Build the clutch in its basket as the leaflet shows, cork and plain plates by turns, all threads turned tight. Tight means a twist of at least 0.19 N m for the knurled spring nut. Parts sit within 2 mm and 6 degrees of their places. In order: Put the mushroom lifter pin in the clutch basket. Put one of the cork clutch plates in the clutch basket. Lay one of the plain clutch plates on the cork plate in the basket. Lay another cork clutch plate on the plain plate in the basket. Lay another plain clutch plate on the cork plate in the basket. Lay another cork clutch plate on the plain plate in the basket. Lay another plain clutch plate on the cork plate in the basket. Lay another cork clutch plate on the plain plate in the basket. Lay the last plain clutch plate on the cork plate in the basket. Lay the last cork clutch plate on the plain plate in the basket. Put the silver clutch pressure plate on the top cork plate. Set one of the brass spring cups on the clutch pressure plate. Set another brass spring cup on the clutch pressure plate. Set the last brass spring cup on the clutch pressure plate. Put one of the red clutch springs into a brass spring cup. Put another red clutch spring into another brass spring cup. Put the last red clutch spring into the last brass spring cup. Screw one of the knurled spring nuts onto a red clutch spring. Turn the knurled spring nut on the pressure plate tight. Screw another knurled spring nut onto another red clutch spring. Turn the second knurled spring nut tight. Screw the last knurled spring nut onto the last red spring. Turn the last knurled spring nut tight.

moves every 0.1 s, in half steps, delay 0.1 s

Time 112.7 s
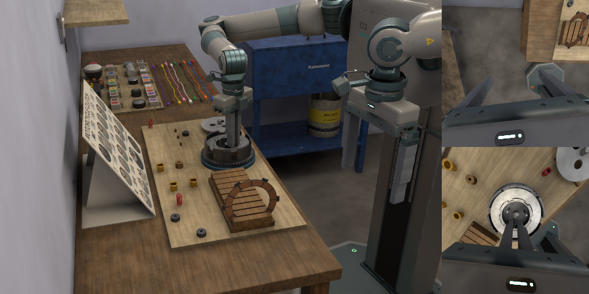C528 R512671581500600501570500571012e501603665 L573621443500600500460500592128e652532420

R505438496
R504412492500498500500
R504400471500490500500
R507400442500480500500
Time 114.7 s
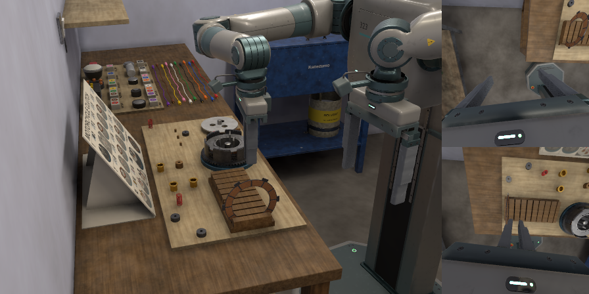C528 R520643500501600501481499598016e501586581 L573622442500600500460500592128e652532420

R500524487
hold
hold
hold
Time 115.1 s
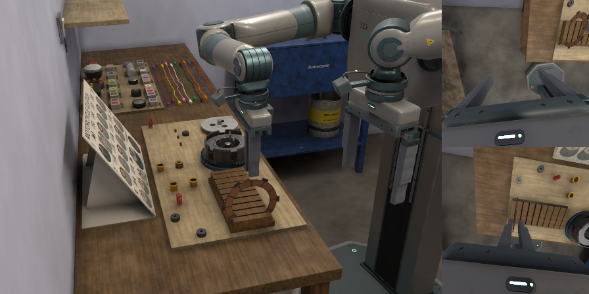C528 R520647497500600500477500597016e501588580 L573622443500600500460500592128e652532420

R501498502500500500500
hold
hold
R500488510500502500500
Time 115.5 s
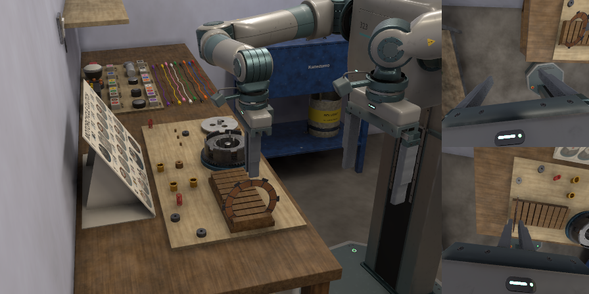C528 R521647497500600500477500597016e501588579 L573622442500600500460500592128e652532420

R499480524500506500500
R495480553500518500500
R493486586500530500496
R489494617500540500500
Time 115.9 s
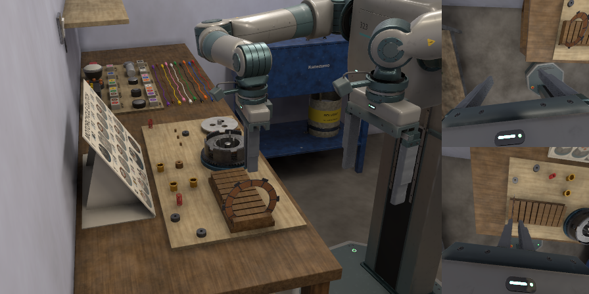C528 R520645503500600500485500599016e499587585 L573622442500600500460500592128e652532420

R489498635500546500500
R487498642500550500500
R488498644502550499500
R488498644502550499500
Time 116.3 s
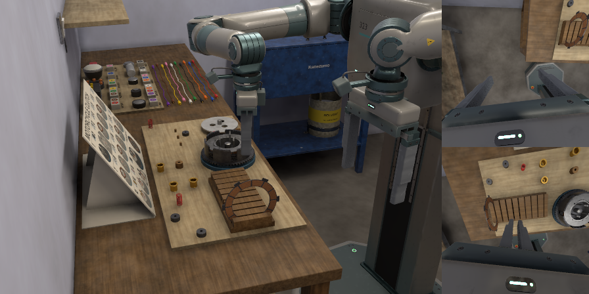C528 R518645525499600499511501599012e493588606 L573622443500600500460500592128e652532420

R487500645502550499500
R488500647502552499500
R488500647502552499500
R488498647502552499500
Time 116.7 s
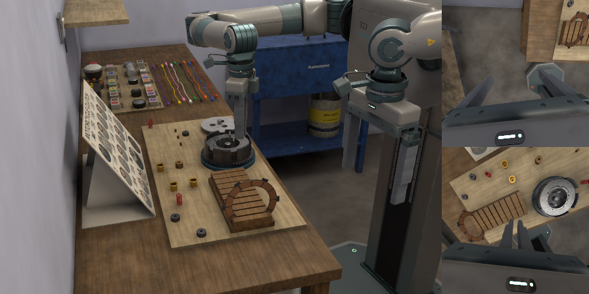C528 R515645548500600499539501592012e491589629 L573622442500600500460500592128e652532420

R487498645502550499500e517498648
R487500645502550499500e527496651
R487508639502548499500e535498644
R492542610502538499500e535520616
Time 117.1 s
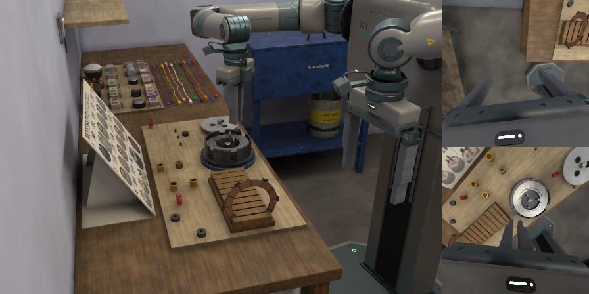C528 R513645571500600499564501577012e495589654 L573621442500600500460500592128e652532420

R495582576502526499500e531542583
R499610540
R500616518
R501596504
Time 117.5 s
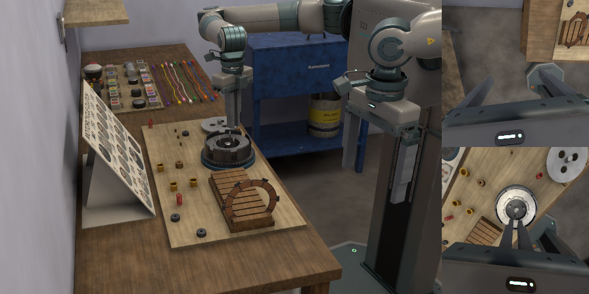C528 R512660581501600500572500569012e500597665 L573621443500600500460500592128e652532420

R501568502
R501536502
hold
R501504502
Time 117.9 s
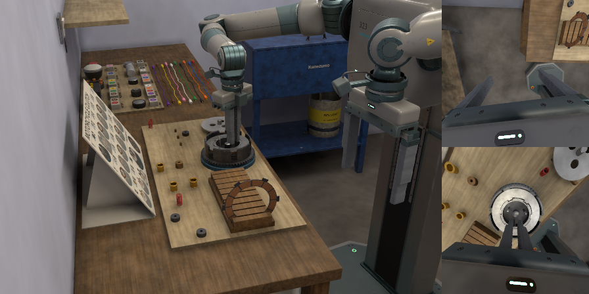C528 R512669581501600500572500569012e501602665 L573622443500600500460500592128e652532420

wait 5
R503498500
hold
hold
hold
hold
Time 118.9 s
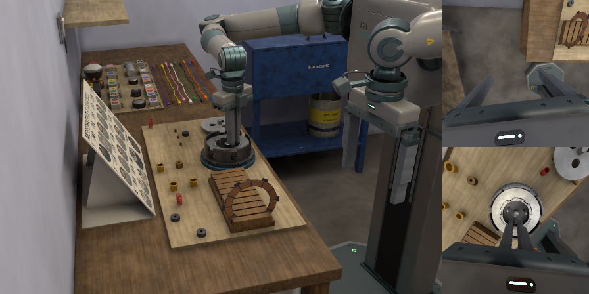C528 R512669581500600500572500569012e501602665 L573622442500600500460500592128e652532420

R501502502
R501506502
R501508502
R501508502
R501508502
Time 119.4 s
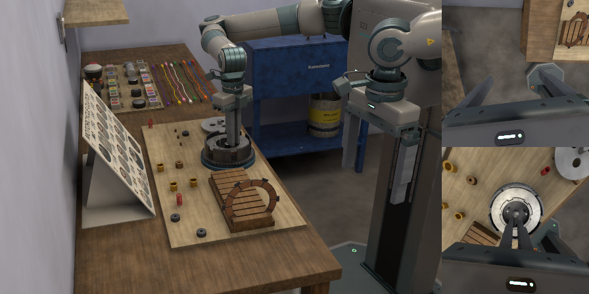C528 R512670581500600500572500570012e501603665 L573622442500600500460500592128e652532420

R501508502
R501506502
hold
R501498502
hold
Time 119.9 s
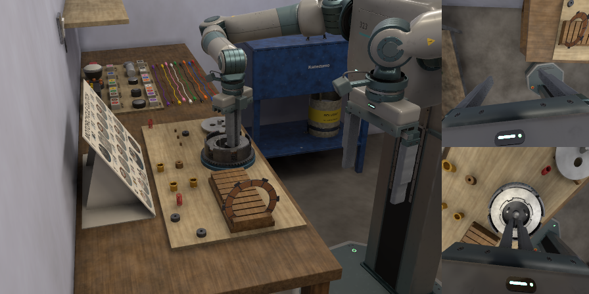C528 R512671581501600500572500570012e501603665 L573622442500600500460500592128e652532420

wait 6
R503498500
R503498497
hold
R505498496
hold
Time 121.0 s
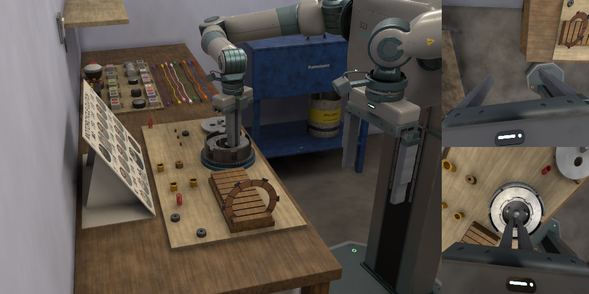C528 R512671581500600500572500569012e501603665 L573622442500600500460500592128e652532420

hold
hold
R501500504
hold
hold
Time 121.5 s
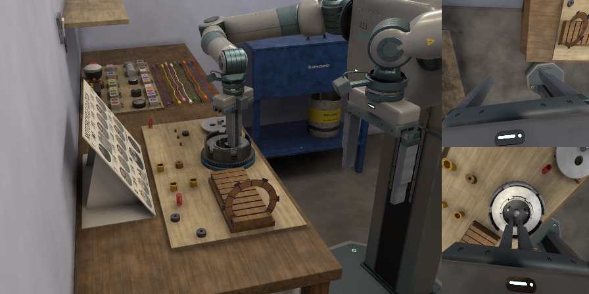C528 R513671580500600500572500570012e501604665 L573622442500600500460500592128e652532420

R501498502
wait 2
R501486502
R501470502
R502440499
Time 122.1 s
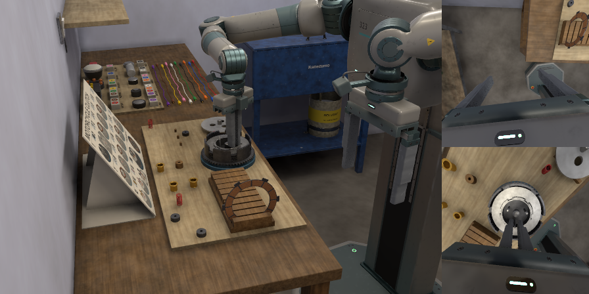C528 R513670580500600500572500570012e501603665 L573622442500600500460500592128e652532420

R502416493500498500500
R505400468500490500500
R508402440500478500500
R511424406500466500500e462458389
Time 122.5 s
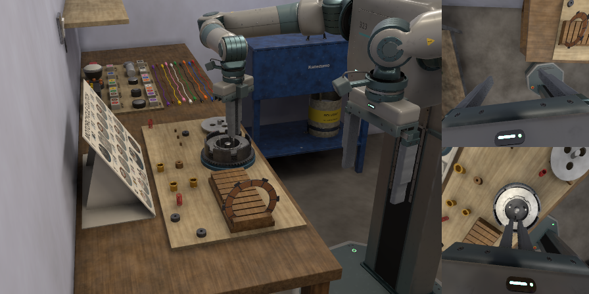C528 R513657578500600500570500571012e497596659 L573621443500600500460500592128e652532420

R513448383500458500504
R513468371500454500500
R515476366500452500500
R517478365498452501500
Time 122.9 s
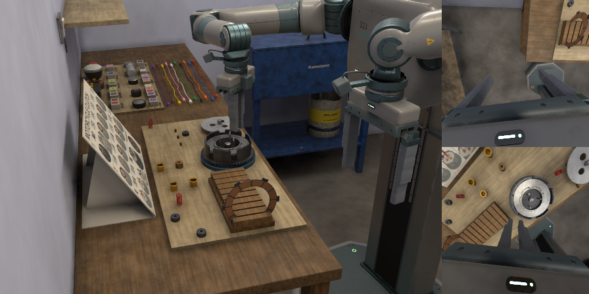C528 R514649559501600500552499586016e492592637 L573622442500600500460500592128e652532420

R517478365498452501500
R515478366498452501500
R515480366498450501500
R515480366498450501500
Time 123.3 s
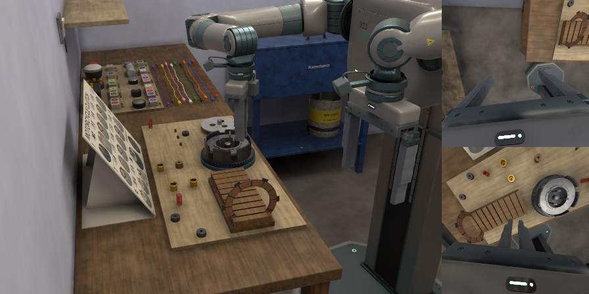C528 R517645537500600501526499596016e492590614 L573622442500600500460500592128e652532420

R515480366498452501500
R515482366497452500500
R515486369497452500500
R512498379497456500500
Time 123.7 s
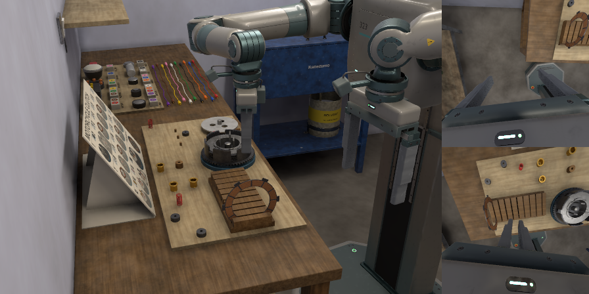C528 R519643514501600501499499600016e496587592 L573622442500600500460500592128e652532420

R509512394497462503500
R506526428497474503500
R504530461497484503500
R503524487
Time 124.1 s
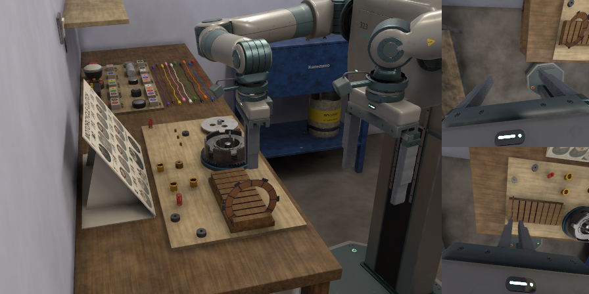C528 R521645498500600501478499598016e501587579 L573622442500600500460500592128e652531420

hold
hold
hold
hold
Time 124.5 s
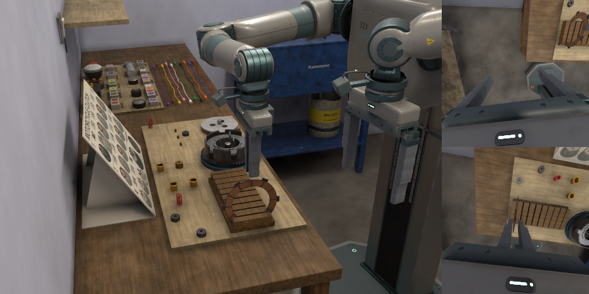C528 R521647497500600500476500597016e501588579 L573622443500600500460500592128e652531420

R500506503
R498514501
R498526501
R500532503
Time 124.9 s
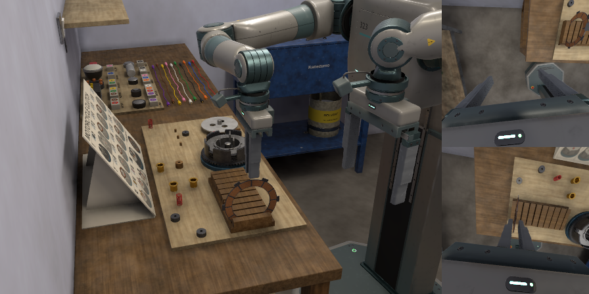C528 R520649497500600500477500597016e501589579 L573622442500600500460500592128e652532420

R501534502
R500528503
R500518503
hold
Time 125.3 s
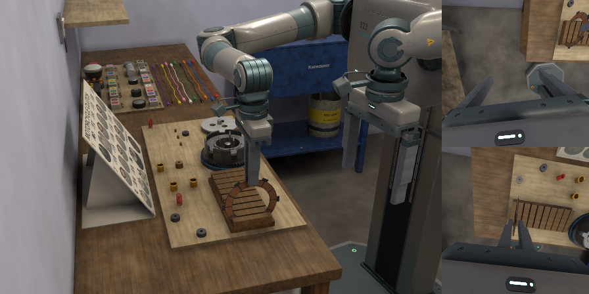C528 R520654496500600500477500597016e502592580 L573622442500600500460500592128e652532420

hold
R503498503
R503498503500500500484
hold
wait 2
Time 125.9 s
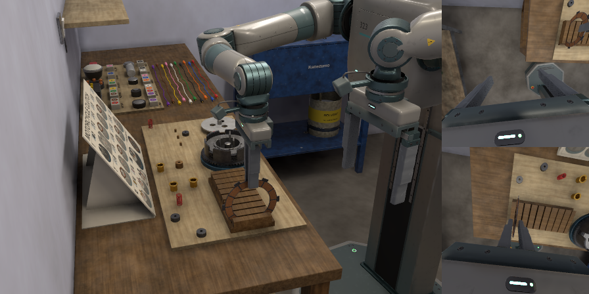C528 R520655497500600500477500597016e502593580 L573622442500600500460500592128e652532420

hold
hold
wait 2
R501484502
R501470502
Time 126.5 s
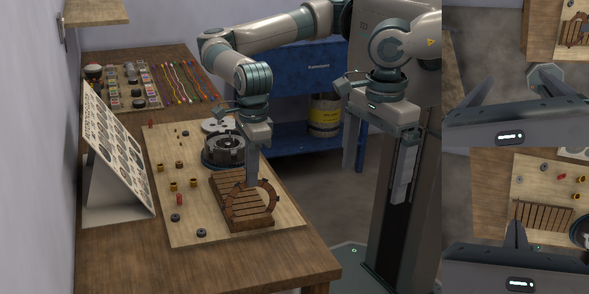C528 R520655497500600500477500597003e502593580 L573622442500600500460500592128e652532420

R500446503
R499428506496500498500
R493414516487496493500
R489412527476492486500
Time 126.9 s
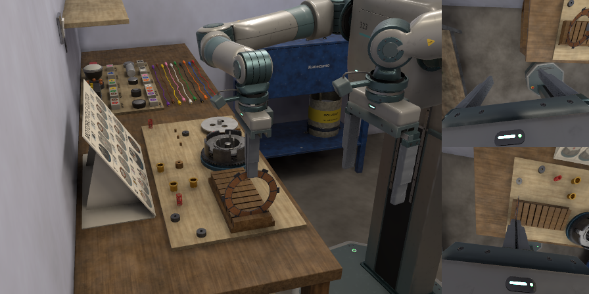C528 R520645497501600498476502597003e501587581 L573622442500600500460500592128e652532420

R479410538466488481500
R475414546462486479500
R474424560461486478500
R477440576461486478500
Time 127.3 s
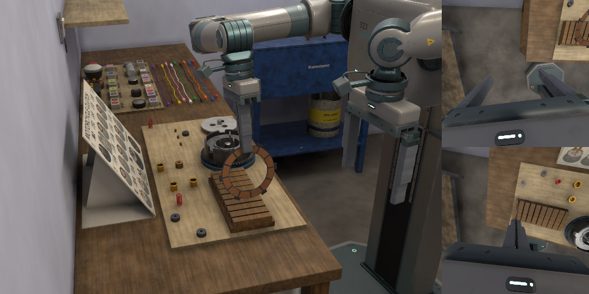C528 R516631504512597479471524593003e494587599 L573622443500600500460500592128e652532420

R477466599462486479500
R479490617466486481500
R480508630469488484500
R480514634470488483500
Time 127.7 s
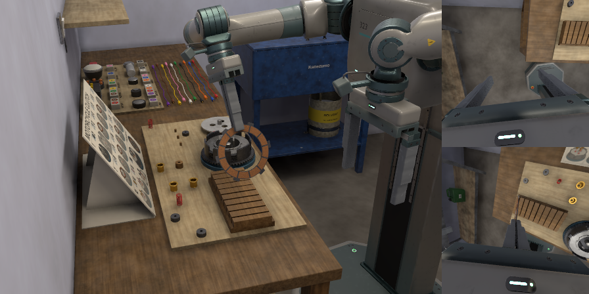C528 R512628521525589461468545583003e492597627 L573622442500600500460500592128e652532420

R482518636470490483500
R482518636470488483500
R482520636470488483500
R480522634470488483500
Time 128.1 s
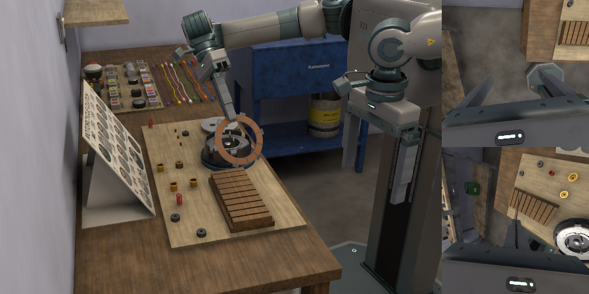C528 R509631542535578449468562572003e499607656 L573622442500600500460500592128e653532420

R480524634470488483500
R480526634470488483500
R480526634469488484500
R479528633468488482500
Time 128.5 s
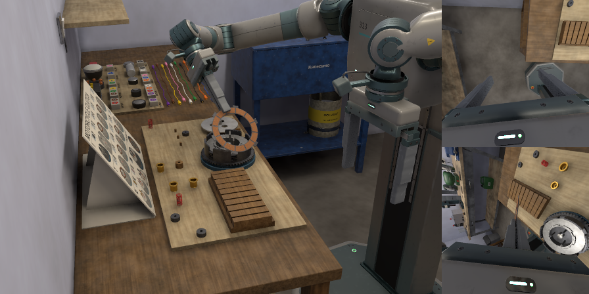C528 R506635564546564439470576558003e511613679 L573621443500600500460500592128e652532420

R481530632468488482500
R481536629466488481500
R481548616465488482500
R481560598462486479500
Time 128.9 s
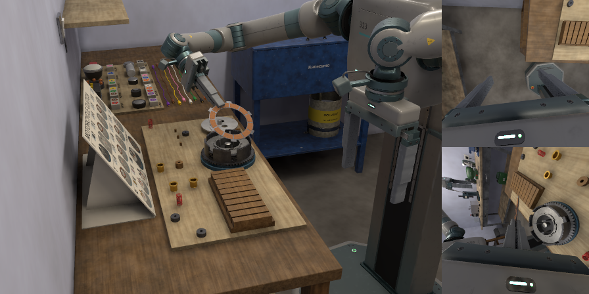C528 R502641585556547432476588540003e523615693 L573621443500600500460500592128e652532420

R483574568464486481500
R486578540465486482500
R491568518473488486500
R498550504481492490500
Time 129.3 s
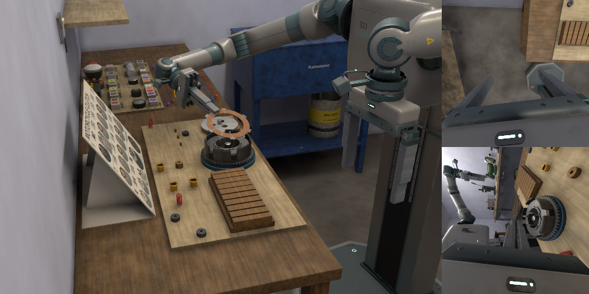C528 R499653595565526429484597520003e525625691 L573621443500600500460500592128e652532420

R502528499
R504512499496498498500
hold
hold
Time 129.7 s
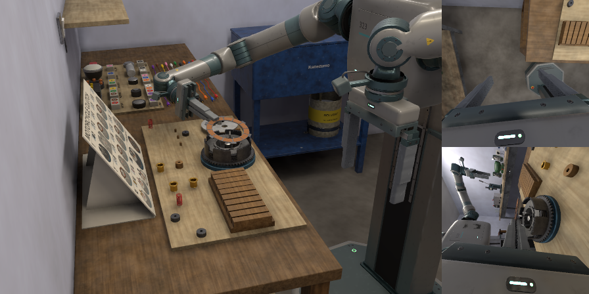C528 R499657595567521429485598516003e525629688 L573621443500600500460500592128e652532420

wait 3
R502498499
hold
hold
R502506499
R502512499
R503520500
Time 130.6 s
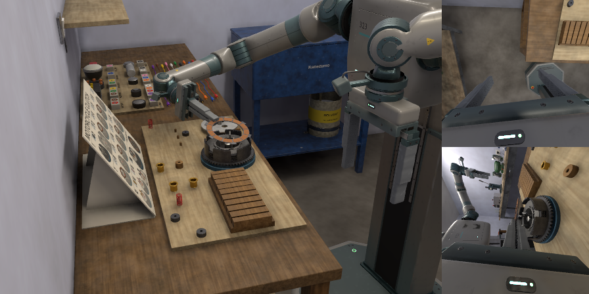C528 R499658594567521429485598516003e525629687 L573621443500600500460500592128e652532420

R503524500
R503526500
R503524500
R503522500
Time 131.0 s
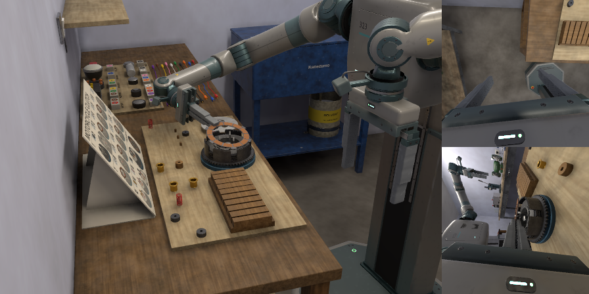C528 R499662594567521429485598516003e525631686 L573621443500600500460500592128e652532420

R501520502
R501514502
R501506502500500500510
R503500500500500500507
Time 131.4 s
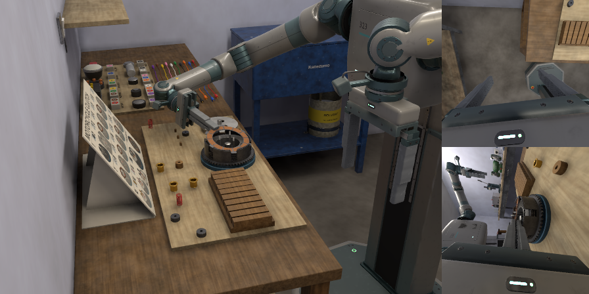C528 R499664594567521429486598515012e525632685 L573621443500600500460500592128e652532420

hold
hold
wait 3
R495496509
R485492517
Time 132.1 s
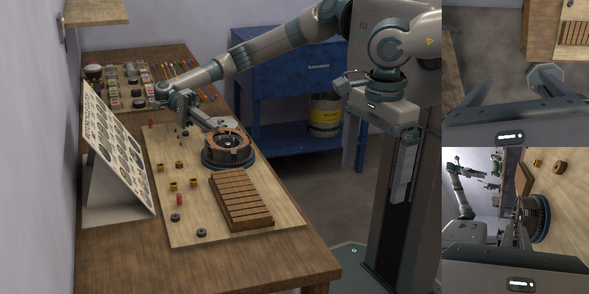C528 R499665594567521429486598516010e525632685 L573621443500600500460500592128e652532420

R479478525
R477460526
R483434530507502505500
R488420533515506509500
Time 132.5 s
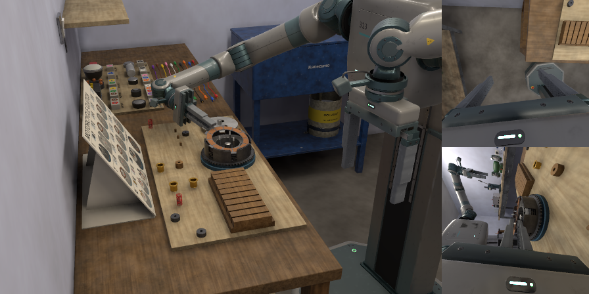C528 R496661598567521429486598516010e524629686 L573621443500600500460500592128e652532420

R498436538524510514500
R504466543532512518523
R509496546538514521500
R511510548542514523500
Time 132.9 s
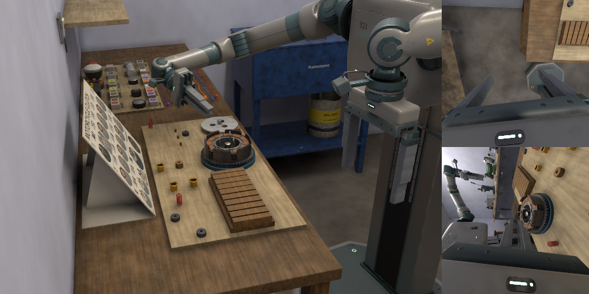C528 R495652604561536430479593530033e527618697 L573621443500600500460500592128e652532420

R511516548542516523500
R511518548542516523500
R509518549542516523500
R510516551542514523500
